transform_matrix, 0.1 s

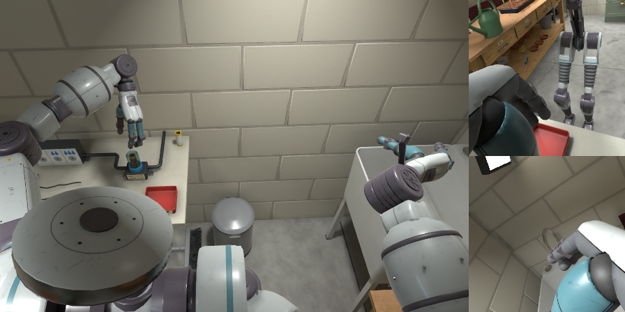R 379 -680 570, 91 -12 -40, -17 -98 -8, 119, tips 21 -14 152, 30 130 154, 6 130 155. L 709 163 296, -22 29 -93, 78 62 1, 72, tips 22 -12 153, 30 -104 155, 6 -104 154. Base. Camera -195 -202 1205, 66 -3 -75, -4 -100 0
right matrix: 0.386 -0.165 0.908 0.379 -0.143 -0.983 -0.118 -0.680 0.911 -0.084 -0.403 0.570; gripper: 0.119; thumb: 0.021 -0.014 0.152; index: 0.030 0.130 0.154; middle: 0.006 0.130 0.155
left matrix: -0.585 0.781 -0.218 0.709 0.727 0.625 0.286 0.163 0.360 0.009 -0.933 0.296; gripper: 0.072; thumb: 0.022 -0.012 0.153; index: 0.030 -0.104 0.155; middle: 0.006 -0.104 0.154
base: 0.000 0.000 0.000

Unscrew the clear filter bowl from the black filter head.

right matrix: 0.386 -0.165 0.908 0.379 -0.143 -0.983 -0.118 -0.679 0.911 -0.085 -0.403 0.570
left matrix: -0.413 0.905 -0.106 0.724 0.870 0.426 0.247 0.176 0.268 0.010 -0.963 0.277; thumb: 0.022 -0.011 0.153; index: 0.030 -0.105 0.155; middle: 0.006 -0.105 0.154
